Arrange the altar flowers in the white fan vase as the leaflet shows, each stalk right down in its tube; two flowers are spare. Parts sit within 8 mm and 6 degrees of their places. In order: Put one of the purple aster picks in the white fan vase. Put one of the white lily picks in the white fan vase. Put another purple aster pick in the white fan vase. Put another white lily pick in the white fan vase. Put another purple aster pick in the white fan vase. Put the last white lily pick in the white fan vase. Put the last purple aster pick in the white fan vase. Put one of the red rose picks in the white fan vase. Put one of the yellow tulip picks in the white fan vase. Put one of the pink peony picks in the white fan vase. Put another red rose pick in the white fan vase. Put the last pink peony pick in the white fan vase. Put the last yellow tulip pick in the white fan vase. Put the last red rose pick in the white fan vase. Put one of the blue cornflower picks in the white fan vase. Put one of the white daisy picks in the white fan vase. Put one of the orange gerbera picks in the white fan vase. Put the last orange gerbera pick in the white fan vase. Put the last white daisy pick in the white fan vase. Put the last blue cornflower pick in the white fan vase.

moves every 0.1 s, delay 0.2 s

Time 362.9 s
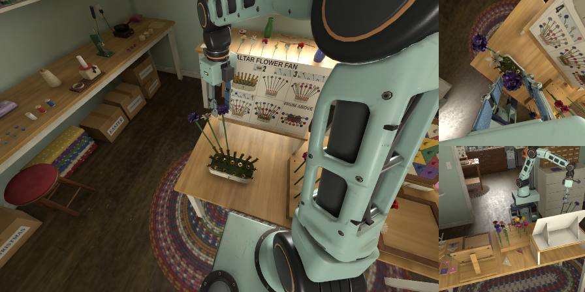C555 R502603366506600498575497566052e534507292

R503519498
R503519498
R502516498
R502512499
R501507499
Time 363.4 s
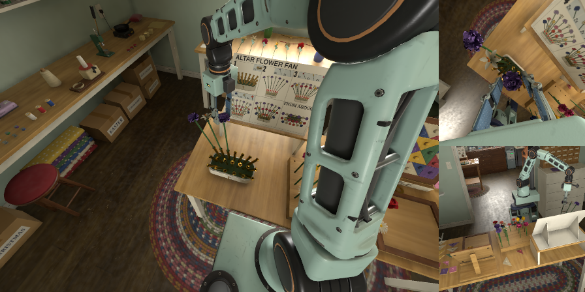C555 R503612365506600497575497566052e534508295

R501506499
R501507500
hold
hold
hold
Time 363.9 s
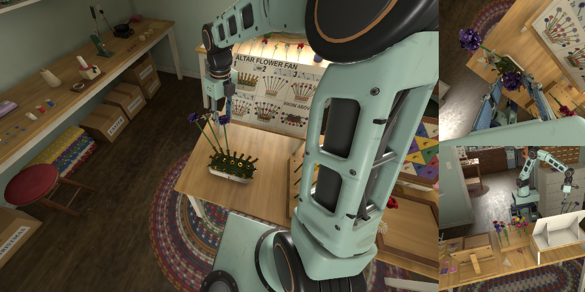C555 R503614366505600498575498566052e534508295

R502507499500500500519
hold
hold
hold
hold
hold
